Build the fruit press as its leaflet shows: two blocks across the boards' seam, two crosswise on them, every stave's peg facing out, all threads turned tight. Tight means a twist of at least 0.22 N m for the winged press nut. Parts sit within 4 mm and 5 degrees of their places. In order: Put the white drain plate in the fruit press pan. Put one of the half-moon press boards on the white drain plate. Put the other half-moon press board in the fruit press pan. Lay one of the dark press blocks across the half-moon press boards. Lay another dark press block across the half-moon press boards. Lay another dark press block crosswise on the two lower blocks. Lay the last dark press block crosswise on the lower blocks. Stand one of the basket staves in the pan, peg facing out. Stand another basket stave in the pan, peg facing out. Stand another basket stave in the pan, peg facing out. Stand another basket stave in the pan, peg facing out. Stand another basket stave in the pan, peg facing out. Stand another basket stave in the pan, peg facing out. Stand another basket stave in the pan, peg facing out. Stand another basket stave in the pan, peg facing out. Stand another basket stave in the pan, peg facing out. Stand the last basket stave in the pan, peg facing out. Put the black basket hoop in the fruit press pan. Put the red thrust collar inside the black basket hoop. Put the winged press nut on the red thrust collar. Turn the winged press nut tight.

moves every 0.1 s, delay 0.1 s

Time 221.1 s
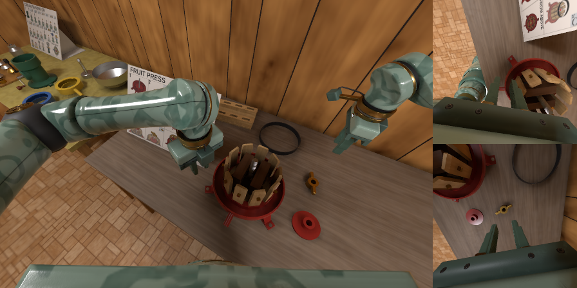C553 R586605325499600499543501590030e630540266 L486601306500600501578500562037e418560305

R487546533501481499500 L443484502499481501500e446483478
R487545532501481499500 L442484502499481500500e447483472
R487544532502481500500 L441483502500481500500e449482467
R487545532502481500500 L441484501500481500500
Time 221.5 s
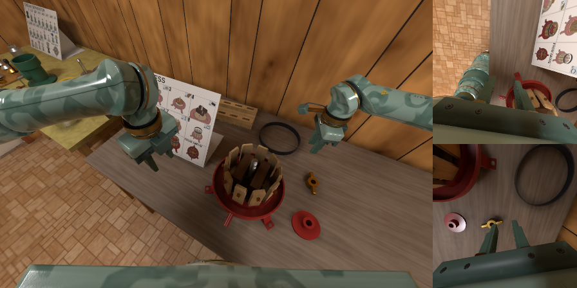C553 R581624339500600499517501598030e620548279 L462595307500600500559500581040e395552296

R487545532501482500500 L442484502499481500500
R488544530501483499500 L442484502499481500500
R491538522501487499500 L442484502499481500500
R495530512502492500500 L442484501500481501500
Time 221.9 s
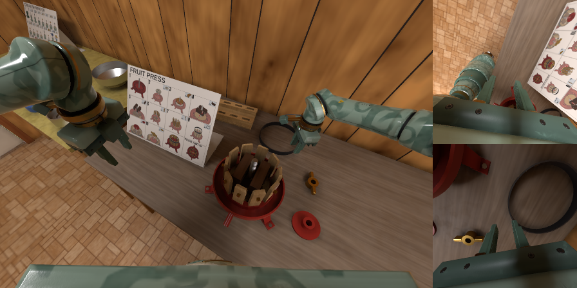C553 R576642351500600499493501600030e606558290 L439588308500600500536500593040e376545279

R499517505 L442484501500481501500
L444485501500481500500
L452487501500484500500
L464490501500488501500
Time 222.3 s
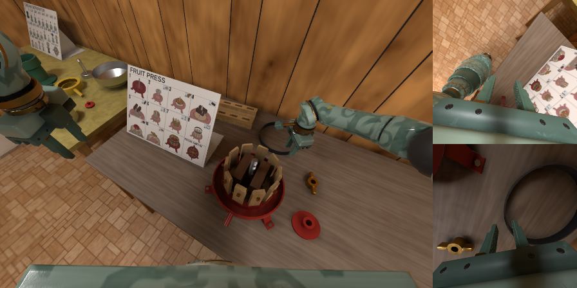C553 R575649354500600500488500599030e600563293 L416582309501600500509500600040e366540261

L481495500
L494498500
hold
hold
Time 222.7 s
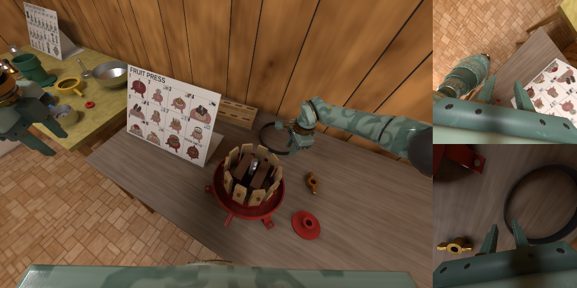C553 R575648354500600500488499599030e600563293 L409580310500600500502500600040e364538255

R495501501499500500500
R492503503
R493508502
R497511501
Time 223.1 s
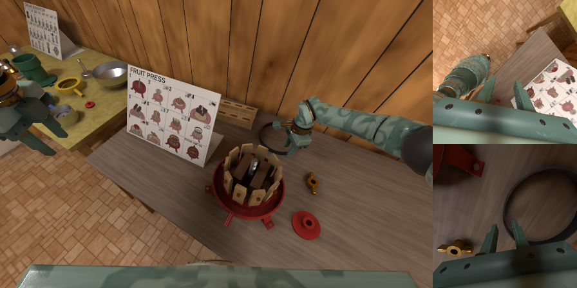C553 R573649354500600499488500599030e598563294 L409580310500600500502500600040e364538255

R500509500
hold
hold
R500499499500500500470
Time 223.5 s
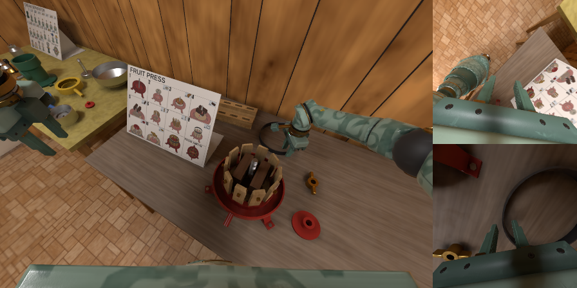C553 R573653355500600499488501599030e596565294 L409580310500600500502500600040e364538255

hold
hold
hold
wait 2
R499484500500497500500
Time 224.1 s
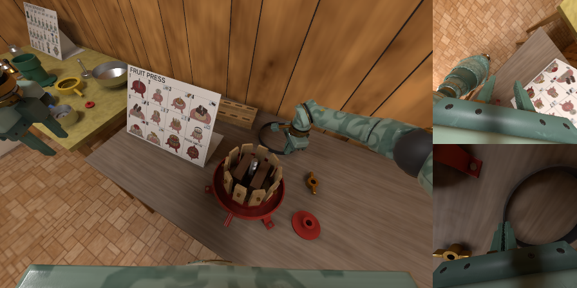C553 R573652354500600499489501599003e596565294 L409580310500600500502500600040e364538255

R499467499500492500500
R498452498500481500500
R496445496500472500500
R495441496500467500500
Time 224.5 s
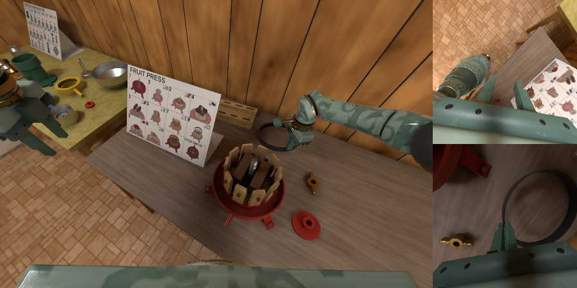C553 R572641354500600500476500597003e601559294 L409580310500600500502500600040e364538255

R496442495499465500500
R497454496499472500500
R498477497
R499494499
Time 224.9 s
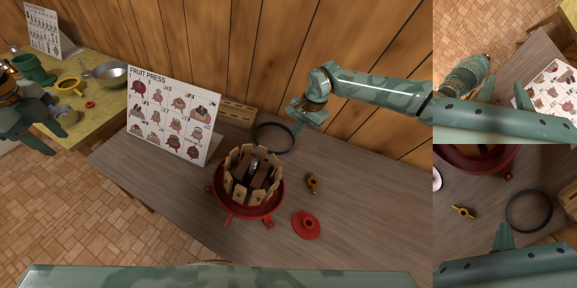C553 R571619353500600500436500577000e607545293 L409580310500600500502500600040e364538255

hold
R500501500500500500530
R499510499500506500500
R498522500500515500500
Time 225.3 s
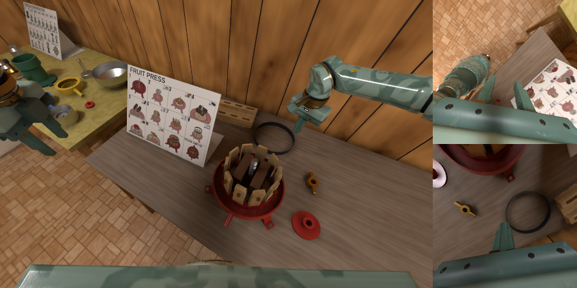C553 R570618352500600499434500575004e607544293 L409580310500600500502500600040e364538255

R496535501500523500500
R496544502501528500500
R495548502501530500500
R496547501501529500500
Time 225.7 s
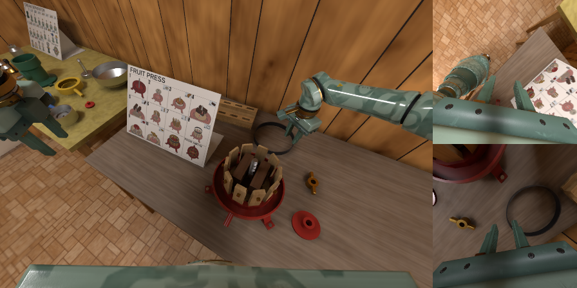C553 R569631353500600499458501591030e603553294 L409580310500600500502500600040e364538255

R497540500501521500500
R498530500501511500500
R499516500500504500500
R500506500
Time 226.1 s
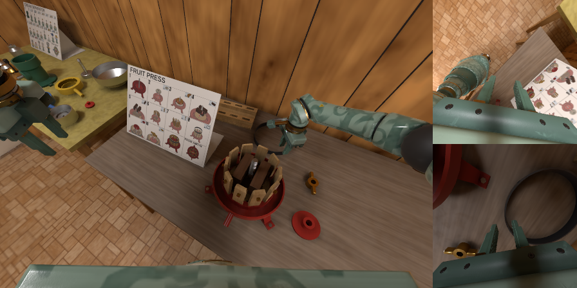C553 R568648353500600500487500599030e597563294 L409580310500600500502500600040e364538255

hold
R500500500501500500500
hold
R500499499
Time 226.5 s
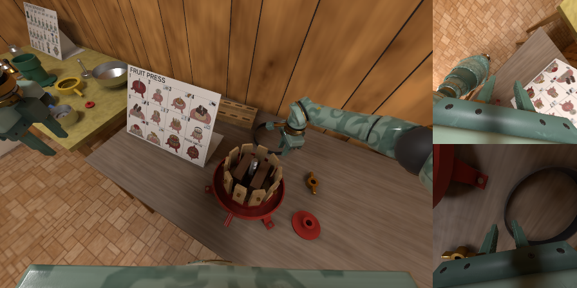C553 R568649354500600500488500599030e596564294 L409580310500600500502500600040e364538255

hold
hold
R499509501
R498516502499500501470
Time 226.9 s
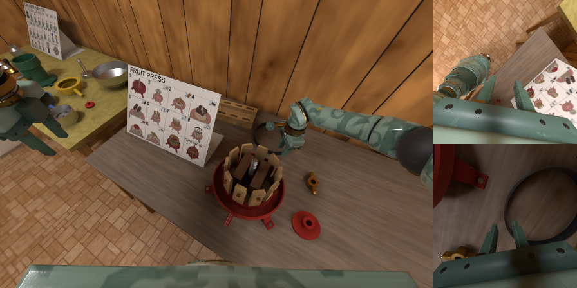C553 R567649353500600500488500599030e596564294 L409580310500600500502500600040e364538255

R498514501
hold
hold
hold
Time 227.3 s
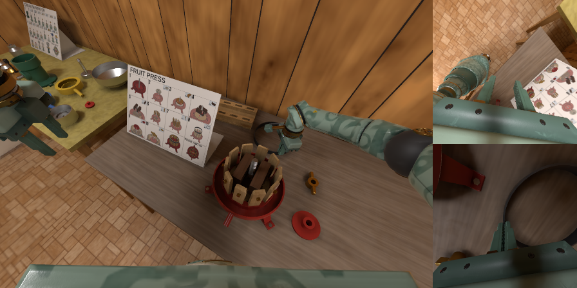C553 R567654354499600499489501599003e593567295 L409580310500600500502500600040e364538255

hold
R501486498500497500500
R502470497500493500500
R506454494501483500500
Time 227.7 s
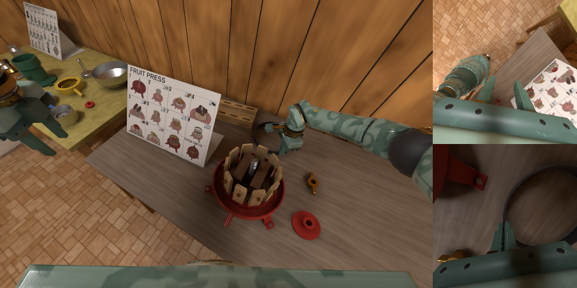C553 R567650353499600499486501599003e594566294 L409580310500600500502500600040e364538255

R508447489501474500500
R510443487500468500500
R510444487500467500500
R510444486500467500500
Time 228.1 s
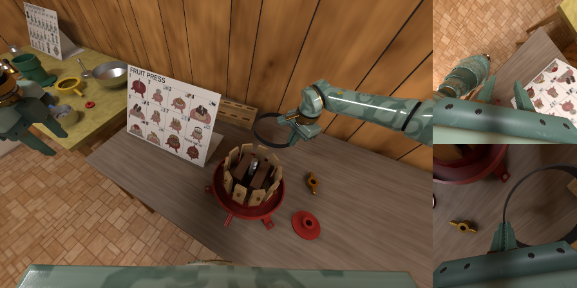C553 R570630349500600499450500587003e605553292 L409580310500600500502500600040e364538255

R509444486500468500500
R509443485500467500500
R506444485500466500500
R497448482500462499500
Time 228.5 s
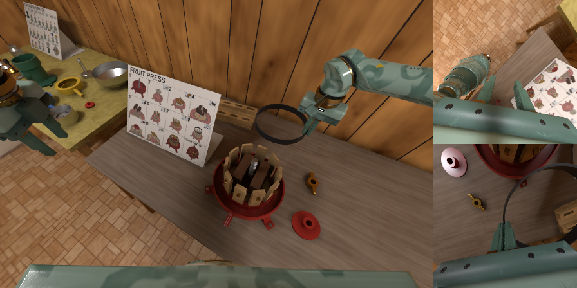C553 R574607343500600499416500554003e614540287 L409580310500600500502500600040e364538255

R485454479500459499500
R470466476500459500500
R458479475500461500500
R450490475500463500500
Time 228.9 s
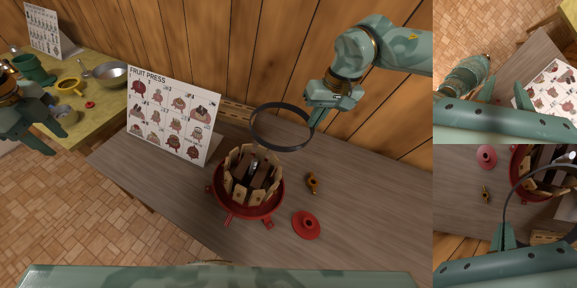C553 R566591335501600500400501500003e617529284 L409580310500600500502500600040e364538255

R449498477499466501500e482492516
R457513481499473501500
R469526486500481501500
R483532492500490501500
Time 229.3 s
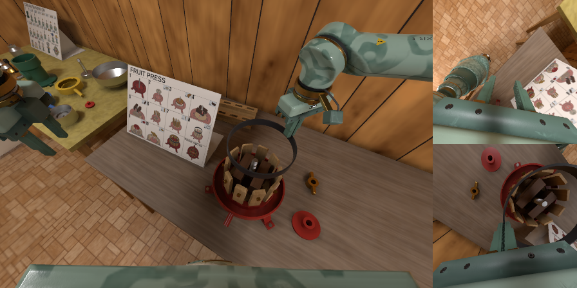C553 R548594326502600500409502458003e610526290 L409580310500600500502500600040e364538255

R494529497500496501500
R499517499
R500505499
R500499499
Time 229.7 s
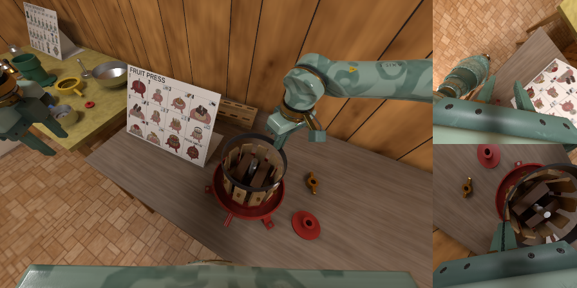C553 R545604325502600500412501452003e607532293 L409580310500600500502500600040e364538255

hold
R501500499
R502503498499500502500
R502506497499500503500
R503507497499500503500
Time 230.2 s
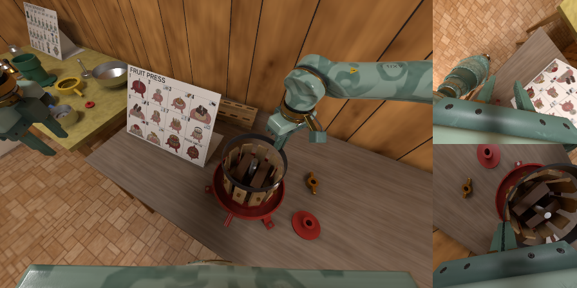C553 R545604325501600500412501452003e608533292 L409580310500600500502500600040e364538255

R503507497499500503500
R502508498
R500508499
R500508499
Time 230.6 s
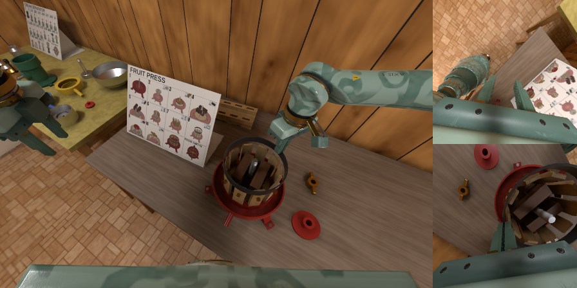C553 R546608324497600499412497452003e609536291 L409580310500600500502500600040e364538255

R500508499
R500506499501500499500
R500502500502500497500
R500500500502500496500
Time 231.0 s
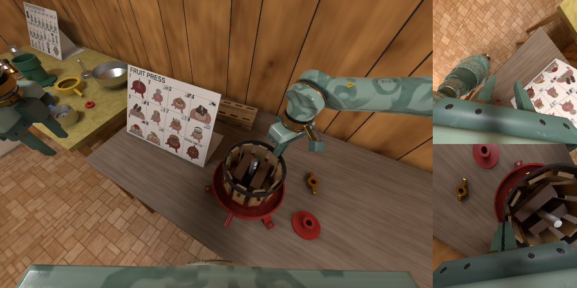C553 R546611324498600499412498452003e609537291 L409580310500600500502500600040e364538255

R500501499502500496500
R500501499
R500501499501500499500
R500501500500500500500
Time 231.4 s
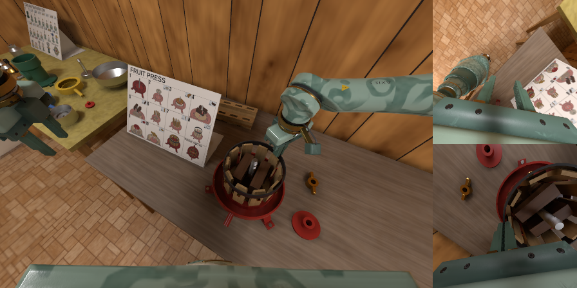C553 R547611324504600502412504452003e607536293 L409580310500600500502500600040e364538255

hold
hold
R500502499500500500510
hold
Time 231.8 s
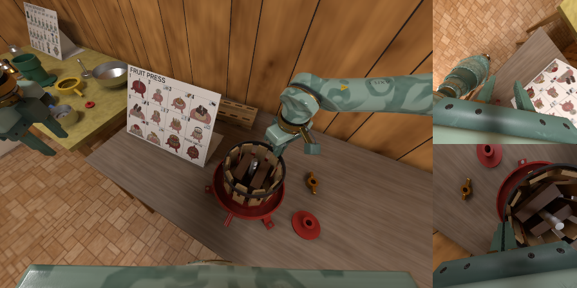C553 R546611324504600502412505452003e607536293 L409580310500600500502500600040e364538255

R500502499
hold
hold
R503491497
R510481493498501499500
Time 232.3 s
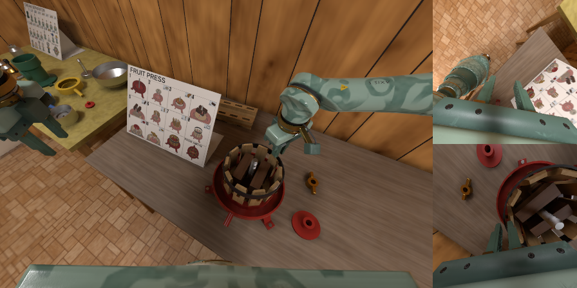C553 R546611324504600502412505452013e607536293 L409580310500600500502500600040e364538255

R526482483495504498500
R542493472492507497540
R550499466491508497540
R551502465490508497528
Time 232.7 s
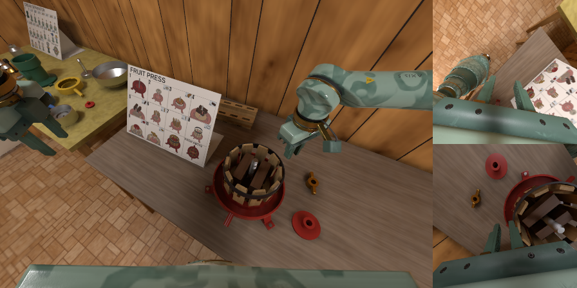C553 R556606317507600496410504457034e614533287 L409580310500600500502500600040e364538255

R548507463489509497500
R543515461488509497500
R530528460487510497500
R517540461487510497500
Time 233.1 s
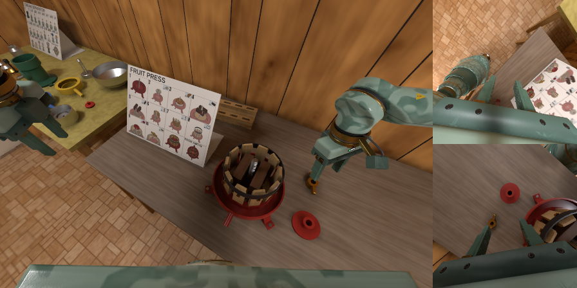C553 R575609303508598481406502467062e626534272 L409580310500600500502500600040e364538255

R503548466487510497500
R493550471489509498500e490523514
R486550474490508499500
R486549477491507500500
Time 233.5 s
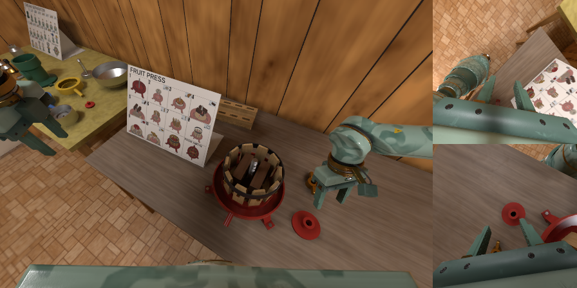C553 R578627288508592462402501481062e626542272 L409580310500600500502500600040e364538255

R490542483494506500500
R494532490497503500500
R497518496
hold
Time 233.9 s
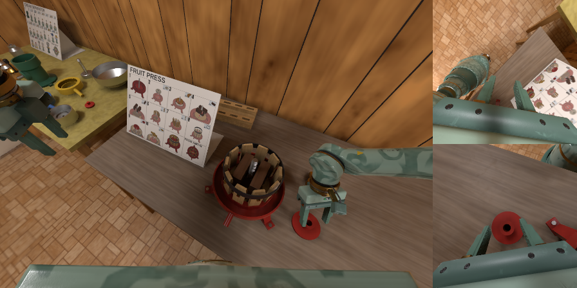C553 R573644281505588453401500489062e621553277 L409580310500600500502500600040e364538255

R500500500
hold
hold
hold
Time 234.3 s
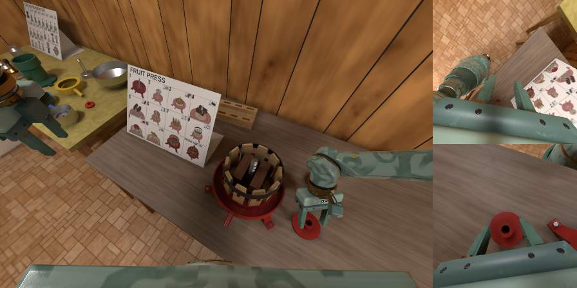C553 R573646281505588453401500489062e620554277 L409580310500600500502500600040e364538255

R501508498
R502515497
R501518497
R500516499
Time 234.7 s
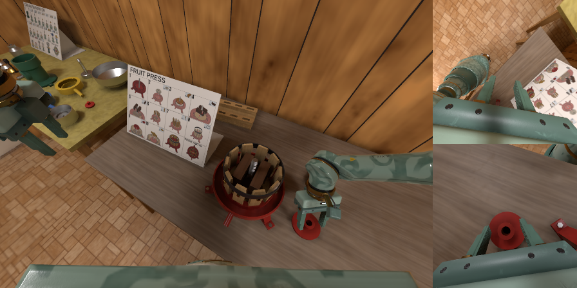C553 R574650280505588453401499489062e620556277 L409580310500600500502500600040e364538255

R500510500
hold
hold
R500499499500500500460
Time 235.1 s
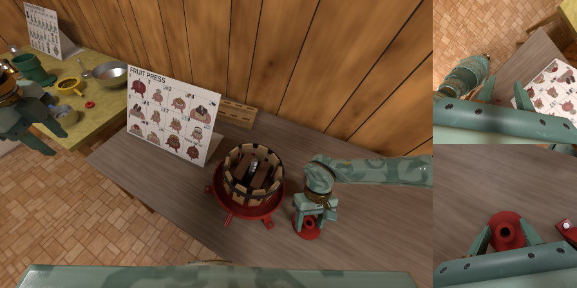C553 R574654280505588453401499489062e618558278 L409580310500600500502500600040e364538255

R500499500500500500460
R500499500500500500460
R500500500501500500490
R500500500500500500490
R500500500500500500490
hold
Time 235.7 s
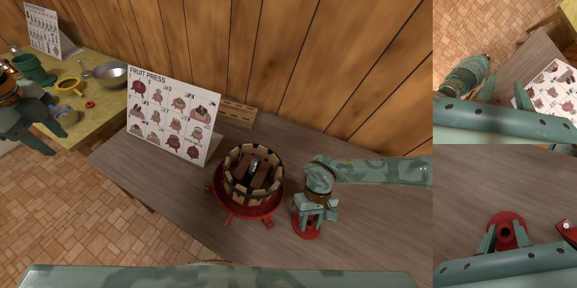C553 R574654280505588453401500489035e618558278 L409580310500600500502500600040e364538255

hold
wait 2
R499484500500502500500
R498467501500505500500
R495452503501511500500
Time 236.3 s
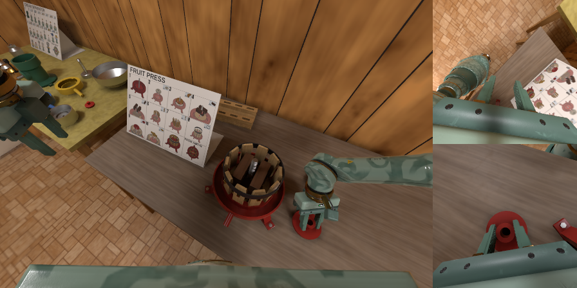C553 R573650280504588453400500490035e619557277 L409580310500600500502500600040e364538255

R492445503500516500500
R490442504499519500500
R490442505499519501500
R489442505500519501500
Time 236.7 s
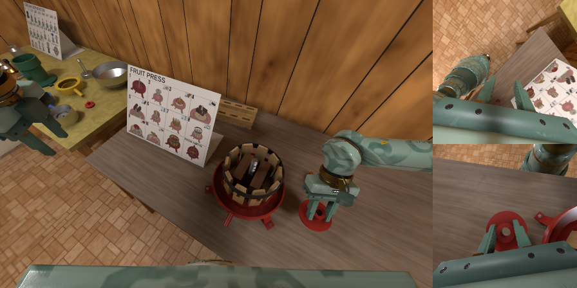C553 R570627282494588454401500513035e626548271 L409580310500600500502500600040e364538255

R488444506500520500500e509480486
R484450509499520500500e505483493
R479456512499520500500
R474463516500520501500
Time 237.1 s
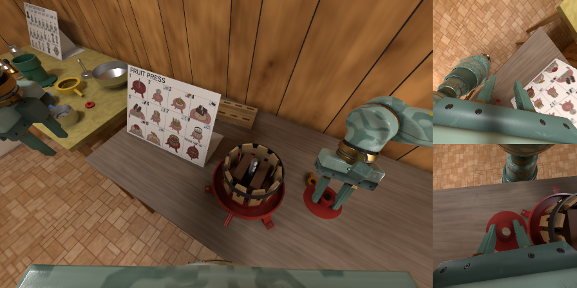C553 R565606285481588457409500541035e630540265 L409580310500600500502500600040e364538255

R469470520500520501500
R463479524500520501500
R458486527500519500500
R454493531500519500500
